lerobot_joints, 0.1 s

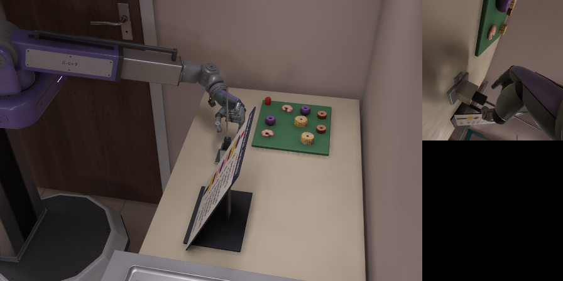R joints -19 74 173 -79 -71 23, 743 8 88, -7 -94 -32, 100 -8 -1, 26, tips 15 16 121, 15 79 123, 7 35 84, -9 32 78, -18 32 70. Torso joints 628. Base. Camera 891 -1211 1030, -13 77 -63, 99 15 -3
{"j1.pos": -18.5, "j2.pos": 74.0, "j3.pos": 173.3, "j4.pos": -79.0, "j5.pos": -71.3, "j6.pos": 23.5, "grip.pos": 28, "thumb_x.pos": 15.1, "thumb_y.pos": 15.9, "thumb_z.pos": 121.5, "index_x.pos": 15.1, "index_y.pos": 79.1, "index_z.pos": 122.8, "middle_x.pos": 6.5, "middle_y.pos": 35.0, "middle_z.pos": 83.9, "ring_x.pos": -8.6, "ring_y.pos": 31.7, "ring_z.pos": 78.2, "little_x.pos": -17.7, "little_y.pos": 31.8, "little_z.pos": 69.8, "t1.pos": 628.3, "forward.pos": 0.0, "left.pos": 0.0, "turn_left.pos": 0.0}

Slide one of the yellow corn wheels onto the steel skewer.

{"j1.pos": -20.5, "j2.pos": 77.2, "j3.pos": 183.3, "j4.pos": -75.5, "j5.pos": -74.5, "j6.pos": 25.4, "grip.pos": 30, "thumb_x.pos": 14.9, "thumb_y.pos": 15.2, "thumb_z.pos": 121.4, "index_x.pos": 15.0, "index_y.pos": 79.6, "index_z.pos": 122.7, "middle_x.pos": 6.5, "middle_y.pos": 35.8, "middle_z.pos": 86.1, "ring_x.pos": -8.6, "ring_y.pos": 31.6, "ring_z.pos": 77.8, "little_x.pos": -17.6, "little_y.pos": 32.4, "little_z.pos": 70.1, "t1.pos": 628.4, "forward.pos": 0.2, "left.pos": -0.1, "turn_left.pos": 0.0}
